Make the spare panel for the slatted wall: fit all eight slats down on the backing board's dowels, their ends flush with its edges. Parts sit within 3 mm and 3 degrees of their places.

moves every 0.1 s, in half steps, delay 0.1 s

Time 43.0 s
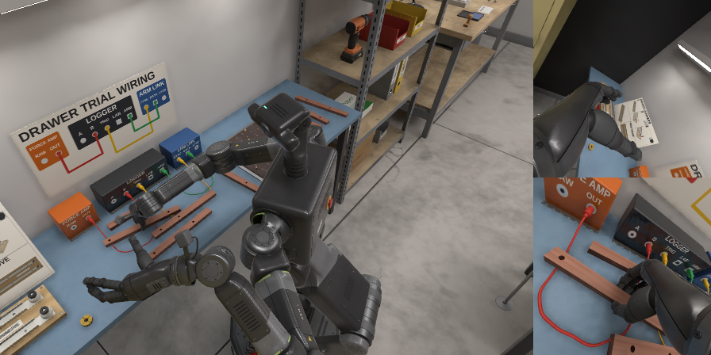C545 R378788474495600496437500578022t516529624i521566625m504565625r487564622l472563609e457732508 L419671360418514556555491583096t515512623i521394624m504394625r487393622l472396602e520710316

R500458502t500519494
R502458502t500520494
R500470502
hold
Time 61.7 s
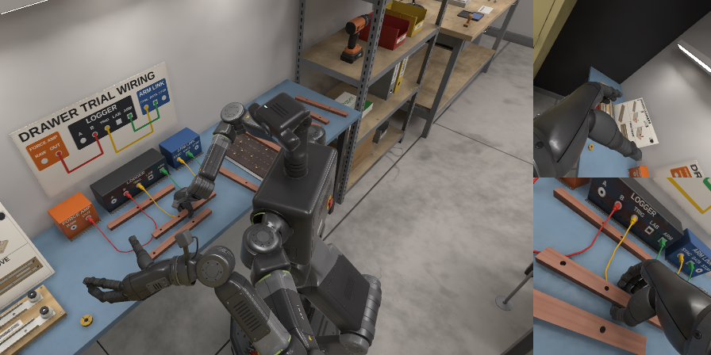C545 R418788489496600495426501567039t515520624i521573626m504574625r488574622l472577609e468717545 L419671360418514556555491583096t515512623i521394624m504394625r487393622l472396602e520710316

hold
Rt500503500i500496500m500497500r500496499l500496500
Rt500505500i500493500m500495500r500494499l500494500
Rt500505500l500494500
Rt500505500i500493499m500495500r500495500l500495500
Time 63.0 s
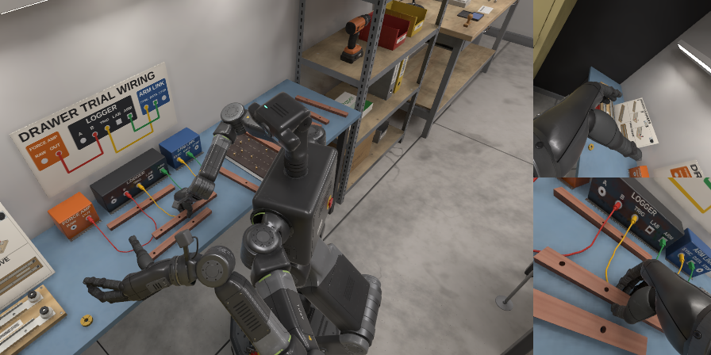C545 R418788489496600495426500567023t515526624i521564626m504564625r487563622l472561609e468717545 L419671360418514556555491583096t515512623i521394624m504394625r487393622l472396602e520710316

R500468502i500487496m500494498l500499500
R498458502e497470504
R500458502t501522493
R500472502
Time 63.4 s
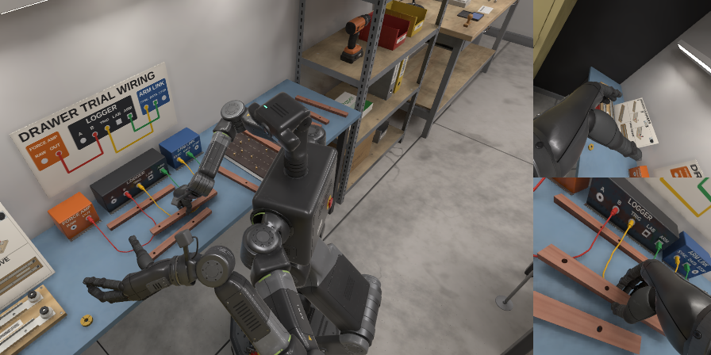C545 R418783489496600494426500567022t516527624i521564626m504564625r487563622l472560609e468714546 L419671360418514556555491583096t515512623i521394624m504394625r487393622l472396602e520710316

hold
hold
hold
R513476522500488500500
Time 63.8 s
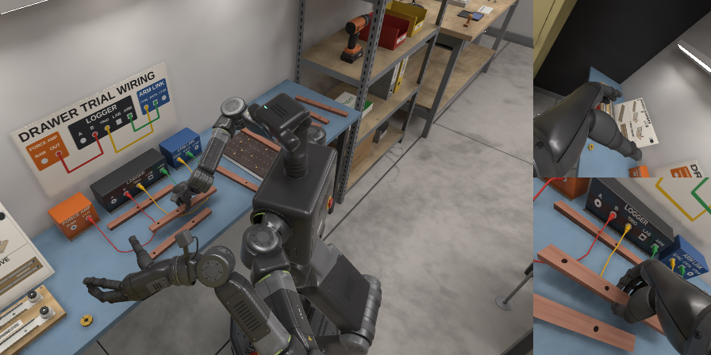C545 R418780489496600495426500567022t516527624i521564626m504564625r487563622l472560609e468712546 L419671360418514556555491583096t515512623i521394624m504394625r487393622l472396602e520710316

R529456545502476500500t500522493r501496499
R547452570500468502500
R560466583500464500500e602466594
R564482591500462500500e623470593
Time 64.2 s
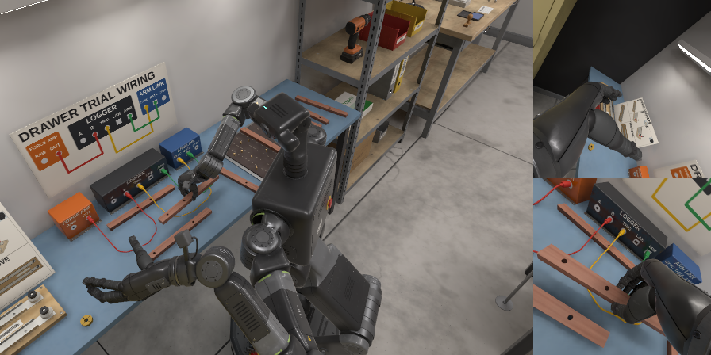C545 R425772500496600494415500553022t516527624i521564626m504564625r488563622l472560609e477707557 L419671360418514556555491583096t515512623i521394624m504394625r487393622l472396602e520710316

R566494594500462500500
R566502594500462500500
R564500593500462500500
R564502593500462498500t499522493m501495498
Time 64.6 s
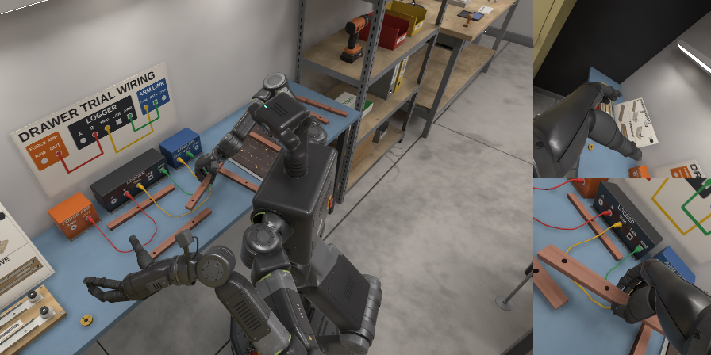C545 R439771519497600494404499528022t516527624i521564626m504564625r488563622l472560609e506703575 L419671360418514556555491583096t515512623i521394624m504394625r487393622l472396602e520710316

R566502594500464498500
R564504591500464500500
R562504591500464500500
R559502588500464500500
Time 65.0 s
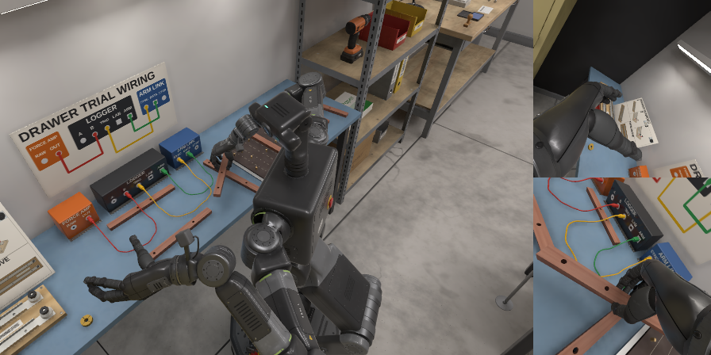C545 R454772538499600493400499501022t515527624i521564626m504564625r488563622l472560609e541705580 L419671360418514556555491583096t515512623i521394624m504394625r487393622l472396602e520710316

R557502586500464500500
R559502588502464500500
R563502589502462498500
R566502592500460498500e552516476
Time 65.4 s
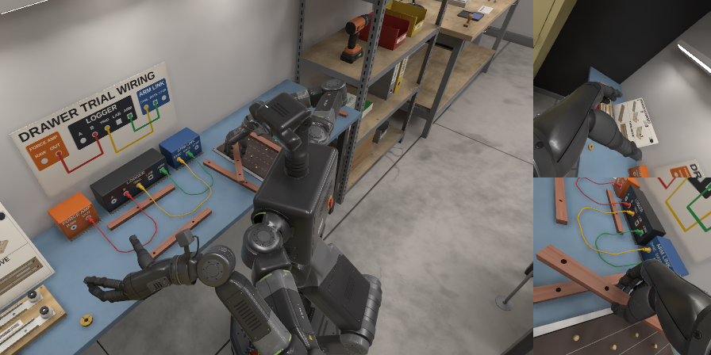C545 R467772556500600494403499476022t515527624i521564626m504564625r488563622l472560609e562708575 L419671360418514556555491583096t515512623i521394624m504394625r487393622l472396602e520710316

R565502589500460500500e535516481
R564502591500460500500e522516487
R562502591500460500500
R564506591500460498500
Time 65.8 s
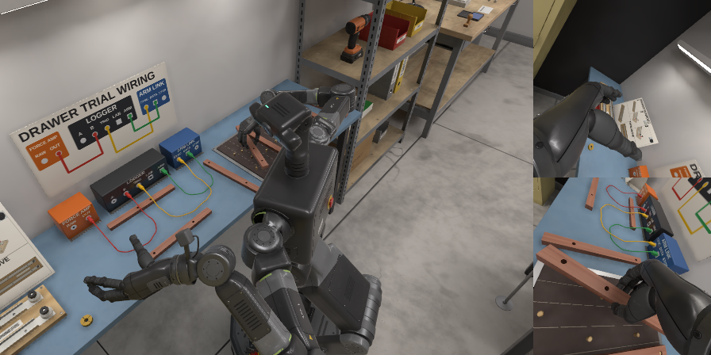C545 R481773576502600494413498450022t515527624i521564626m504564625r488563622l472560609e571711571 L419670360418514556555491583096t515512623i521394624m504394625r487393622l472396602e520710316

R564510591500460498500
R559518585500462498500
R553526575500466498500t498521493r500495498
R543528562502474498500
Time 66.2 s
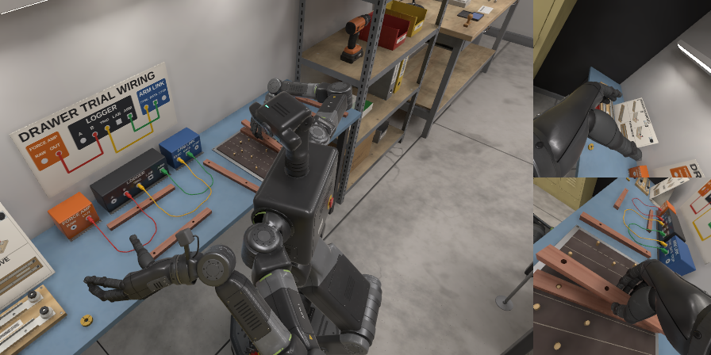C545 R494776594502600494430498429022t515527624i521564626m504564625r488563622l472560609e568710573 L419670361418514556555491583096t515512623i521394624m504394625r487393622l472396602e520710316

R529526545502484498500
R514516525
hold
hold
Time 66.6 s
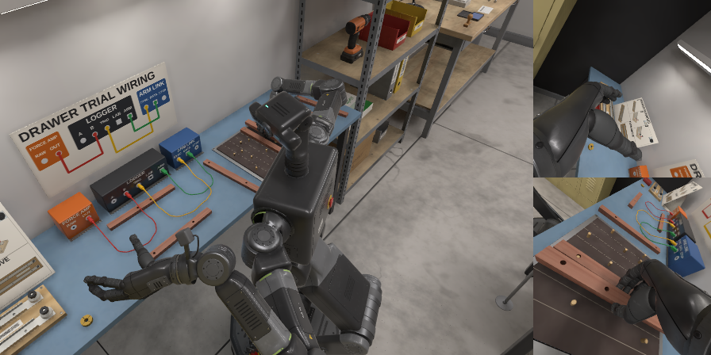C545 R500780602503600495437498422022t515527624i521563626m504564625r487563622l472560609e562708575 L419670361418514556555491583096t515512623i521394624m504394625r487393622l472396602e520710316

hold
R498498500
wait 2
R496498497
hold
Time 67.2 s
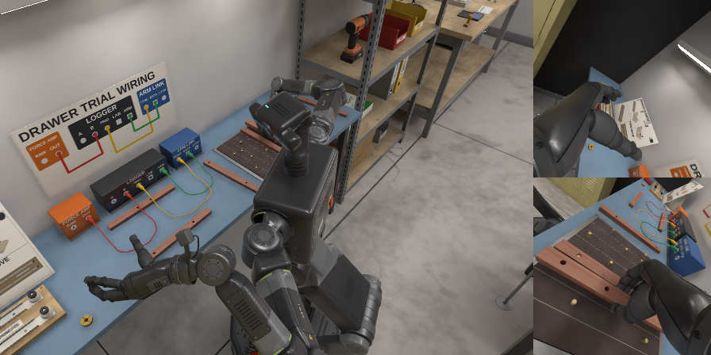C545 R500780602504600495437499422022t515527624i521563626m504564625r487563622l472560609e561708575 L419670361418514556555491583096t515512623i521394624m504394625r487393622l472396602e520710316

hold
R501500496
R505502495498502498500
R503502496
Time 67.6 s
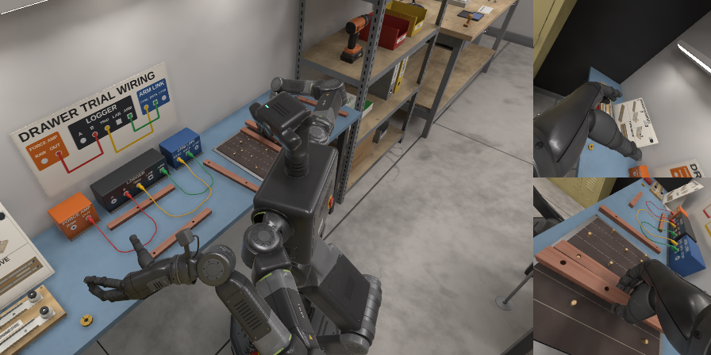C545 R500780602504600495437499422022t515527624i521563626m504564625r487563622l472560609e562708575 L419670361418514556555491583096t515512623i521394624m504394625r487393622l472396602e520710316

hold
hold
R498500500
R498502500502500498500
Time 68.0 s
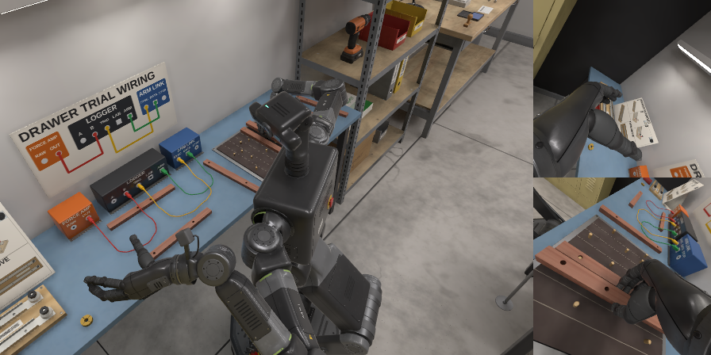C545 R501781601504600495436499423022t515527624i521563626m504564625r487563622l472560609e562709575 L419670361418514556555491583096t515512623i521394624m504394625r487393622l472396602e520710316

R498504500
R498506500
R498508500
R498506500
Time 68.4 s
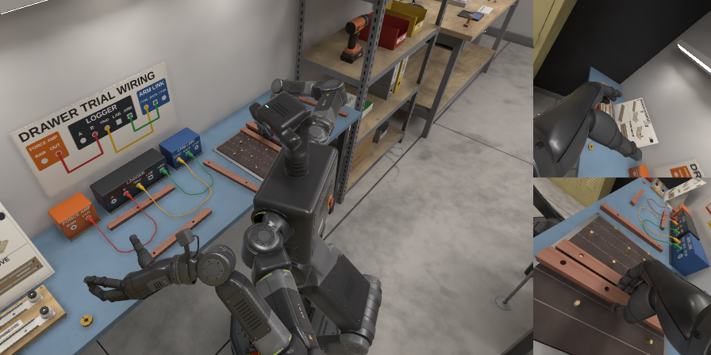C545 R501782601505600496436500423022t515527624i521563626m504564625r487563622l472560609e562708575 L419670361418514556555491583096t515512623i521394624m504394625r487393622l472396602e520710316

R498504500
hold
hold
R498498500t500516496i499491497m500497499r501496498
Rt500506499i500497499m500499500r500499500
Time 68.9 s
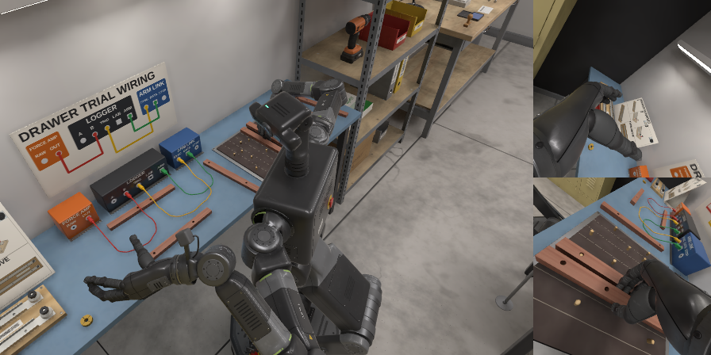C545 R501783601505600496436500423022t515527624i521563626m504564625r487563622l472560609e561708575 L419670361418514556555491583096t515512623i521394624m504394625r487393622l472396602e520710316

R496496499t500499500i500501500m500501500r500501500l500501500
R496494499t500499500i500501500r500502500l500502500
R498494500t500499500i500502500m500502500r500502500l500503500
R498492500t500498500i500502500m500503500r500503500l500503500
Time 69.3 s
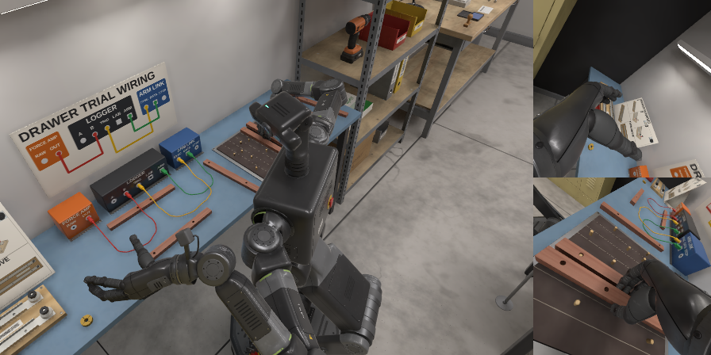C545 R501783601505600496436500423025t515524625i521565626m504565625r487564622l472561609e562708575 L419670361418514556555491583096t515512623i521394624m504394625r487393622l472396602e520710316

R498490500t500496500i500506500m500505500r500506500l500506500
R498490500t500498500r500506500l500510500
Rm500503500
Ri500501500
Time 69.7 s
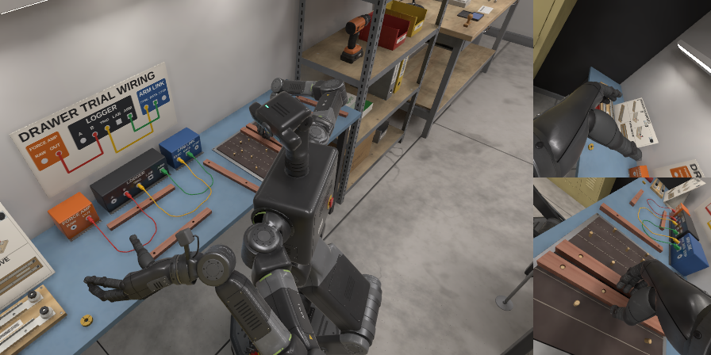C545 R501781601505600496436500423033t515522625i521570626m504569625r487570622l472568609e562708575 L419670361418514556555491583096t515512623i521394624m504394625r487393622l472396602e520710316

Rt500501500
hold
R497496495t500499500i500502500m500502501r500502500l501503500
R487482482500508500500t500497500i500503500m500503501r500503500l501504500
R476470462500516500500m500503500l500503500
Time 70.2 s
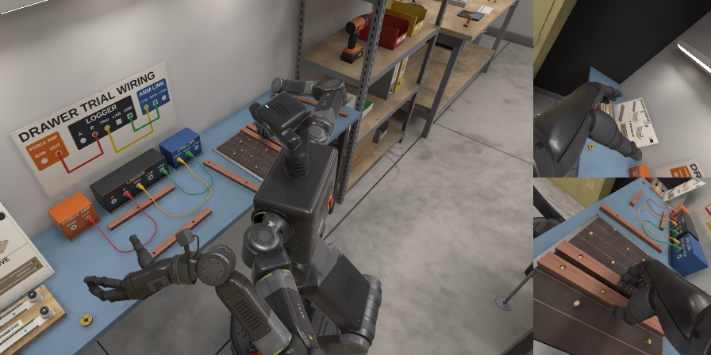C545 R501781601505600496436500423034t515522625i521571626m504571625r487572622l472573609e562709575 L419670361418514556555491583096t515512623i521394624m504394625r487393622l472396602e520710316

R462474437500524500500
R449486417500528500500
R442496406500530500500
R440498405500530500500
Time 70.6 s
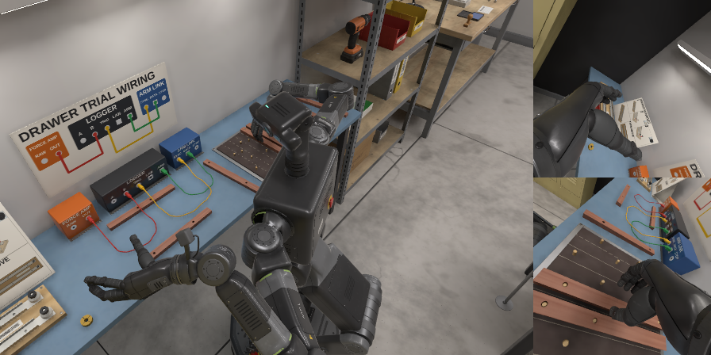C545 R494777589504600495425500434039t515520625i521574626m504574625r487574622l472576609e570710572 L419670361418514556555491583096t515512623i521394624m504394625r487393622l472396602e520710316

R440498407500530502500
R442498406498532502500
R442500406498532502500
R442500408500530500500
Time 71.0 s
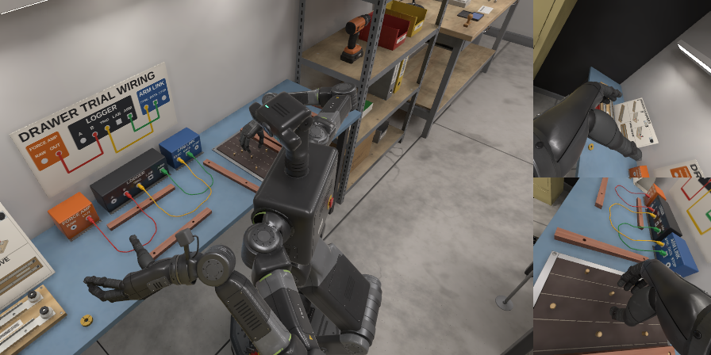C545 R481776569503600494412500452039t515520625i521574626m504574625r487574622l472576609e572710571 L419671360418514556555491583096t515512623i521394624m504394625r487393622l472396602e520710316

R442500406500530500500
R442498406500532500500
R442498406498532500500
R442498408498530502500
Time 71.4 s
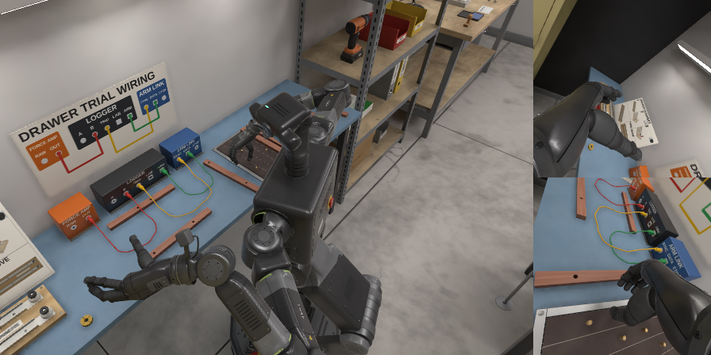C545 R470776550502600494404501473039t515520625i521574626m504574625r487574622l472576609e564708574 L419671360418514556555491583096t515512623i521394624m504394625r487393622l472396602e520710316

R444500410500530502500e400490526
R444500410500530500500
R440498409500532500500
R440498407500532502500
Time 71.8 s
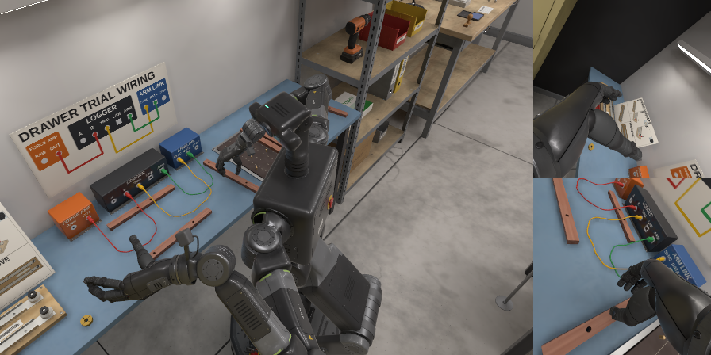C545 R458776530501600494400500493039t515520625i521574626m504574625r487574622l472576609e543706579 L419671360418514556555491583096t515512623i521394624m504394625r487393622l472396602e520710316

R442498408500532502500
R442498406498532502500e338514464
R442498408498532500500e341516446
R442498408500532500500e347518429
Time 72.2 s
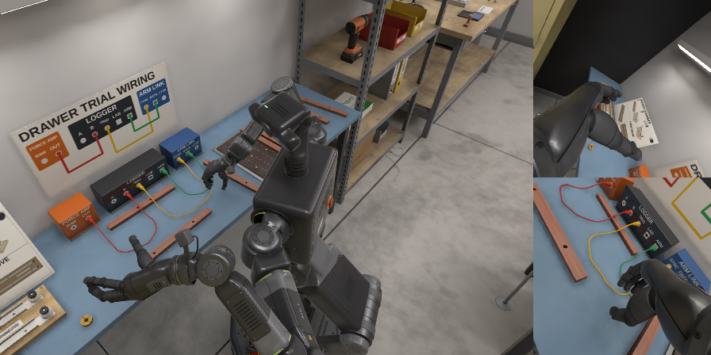C545 R446776510499600493401500516039t515520625i521574626m504574625r487574622l472576609e510709576 L419671360418514556555491583096t515512623i521394624m504394625r487393622l472396602e520710316

R442500408500530500500e360520415
R442500406500530500500e372520402
R444502408500530500500e389522395
R444504408500530500500e404524391
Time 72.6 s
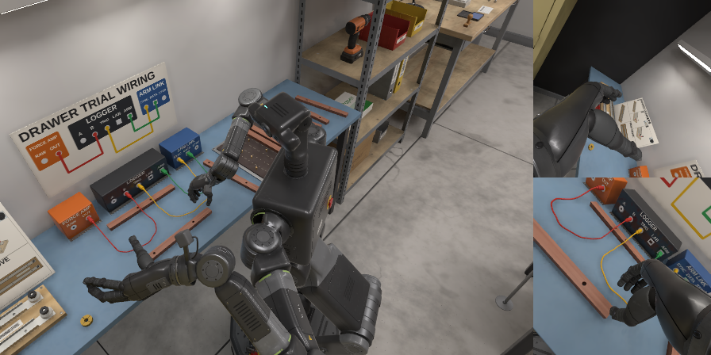C545 R433776491497600494407500538039t515520625i521574626m504574625r487574622l472576609e480713559 L419671360418514556555491583096t515512623i521394624m504394625r487393622l472396602e520710316

R445510412500530500500e421526390
R449516417500528500500e436528392
R458516432500522502500e456524408
R468514448500518502500e471518428
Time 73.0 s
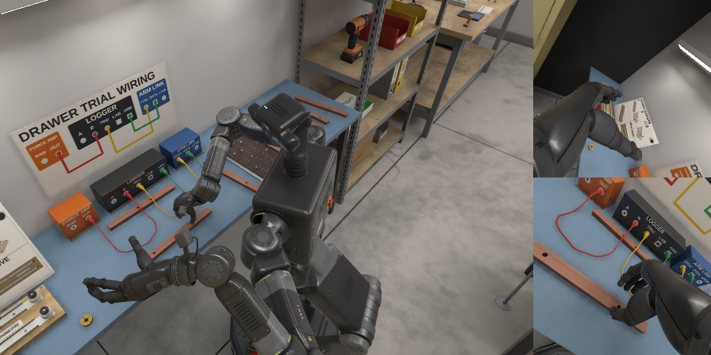C545 R422778472497600495418500557039t515520625i521574626m504574625r487574622l472576609e463718536 L419671360418514556555491583096t515512623i521394624m504394625r487393622l472396602e520710316

R482508473
hold
hold
R499500504
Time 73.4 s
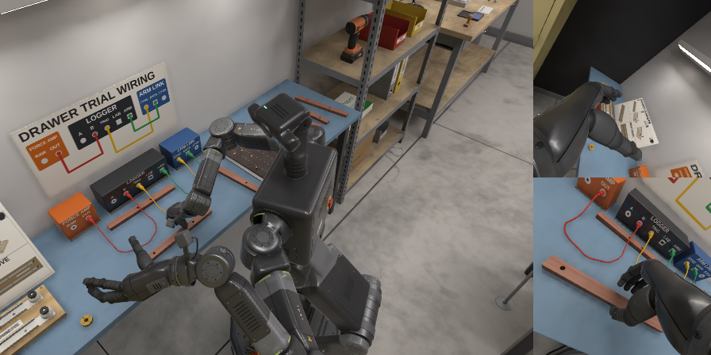C545 R417780464495600495423500563039t515520625i521574626m504574625r487574622l472576609e459721527 L419671360418514556555491583096t515512623i521394624m504394625r487393622l472396602e520710316

hold
hold
R497500504
hold
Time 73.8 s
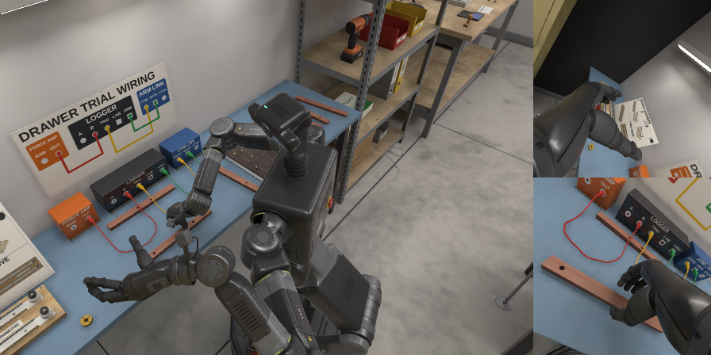C545 R417780464495600495423500563039t515520625i521574626m504574625r487574622l472576609e459721527 L419671360418514556555491583096t515512623i521394624m504394625r487393622l472396602e520710316

hold
hold
R499518506498502500500
R499536508
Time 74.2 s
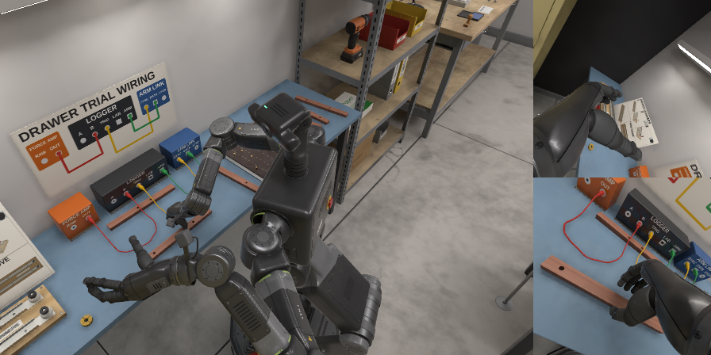C545 R417781465495600495423500563039t515520625i521574626m504574625r487574622l472576609e459721527 L419671360418514556555491583096t515512623i521394624m504394625r487393622l472396602e520710316

R499540506
R499530504500502500500
R500516502
hold
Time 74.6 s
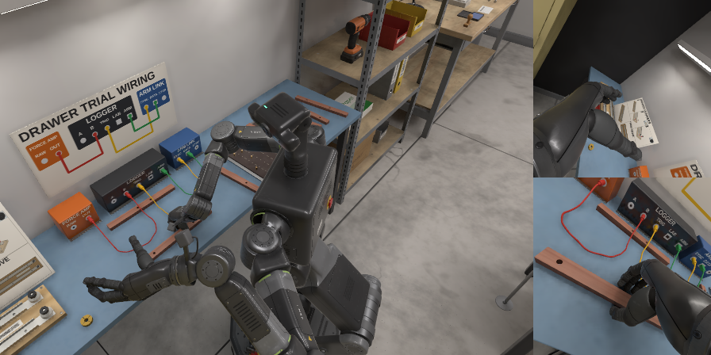C545 R417788466495600494424500565039t515520625i521574626m504574625r487574622l472576609e460725527 L419671360418514556555491583096t515512623i521394624m504394625r487393622l472396602e520710316

hold
R500500502t500504500i500496500m500497500r500497500l500497500
Rt500507500i500494500m500495500r500495500l500494500
Ri500494500r500495500
Rt500506500i500493500m500495500r500495500l500494500
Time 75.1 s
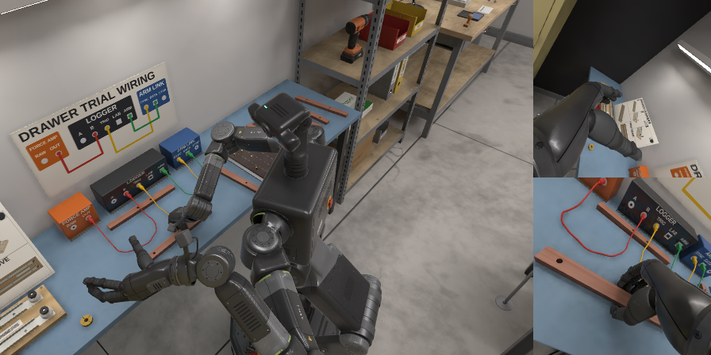C545 R417789465495600494424500565033t515523625i521571626m504571625r487572622l472573609e460725527 L419671360418514556555491583096t515512623i521394624m504394625r487393622l472396602e520710316

Rt500505500i500494500m500495500r500495500l500495500
Rt500505500m500495500r500495500l500495500
Rt500500499i500499499m500498500r500495500l500495500
Rt501509497i500494498m500499499r500499500l500495500
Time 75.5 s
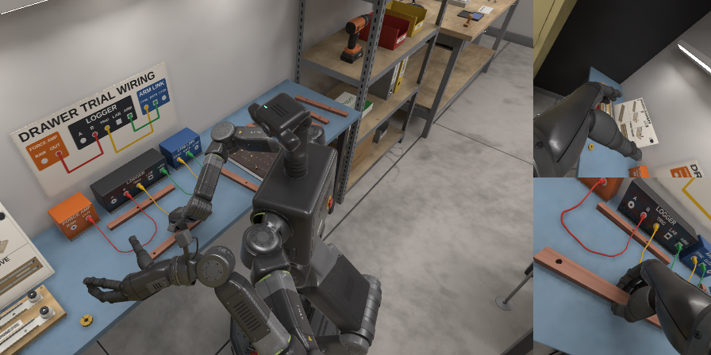C545 R417788465495600494424500565024t515527625i521566626m504566626r487566622l472567609e460725527 L419671360418514556555491583096t515512623i521394624m504394625r487393622l472396602e520710316

Rt501518494i499490497m500497498r500498499
Rt502525492i499487496m500496498r501497499
R498496502t502523493
R498484502m500495498
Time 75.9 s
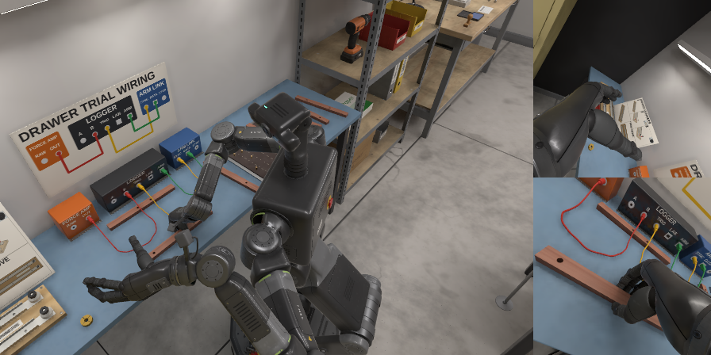C545 R417789465495600494424500565022t515528624i521565626m504566625r487565622l472562609e460725527 L419671360418514556555491583096t515512623i521394624m504394625r487393622l472396602e520710316

R500468502t501521493e494478501
R500458502r500497499
R499456504
R500470502
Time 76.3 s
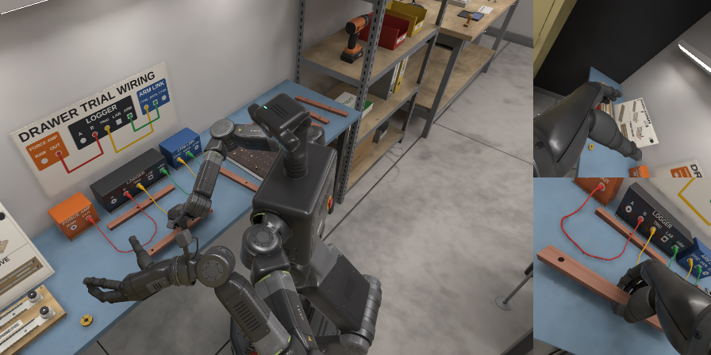C545 R417783465495600494424500565022t516529624i521565626m504566625r488565622l472562609e459722527 L419671360418514556555491583096t515512623i521394624m504394625r487393622l472396602e520710316

hold
hold
hold
R510478524500492500500
